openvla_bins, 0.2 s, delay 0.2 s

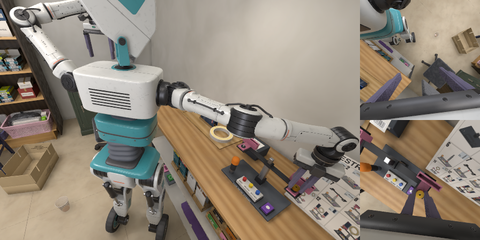R 464 266 639, -8 80 59, 83 39 -41, 26. L -465 -384 961, -6 83 56, -98 -16 13, 128. Base. Camera 720, 6 -83 -56

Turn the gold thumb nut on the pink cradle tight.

128 128 128 128 128 128 35 128 128 128 128 128 128 255 128 128 128
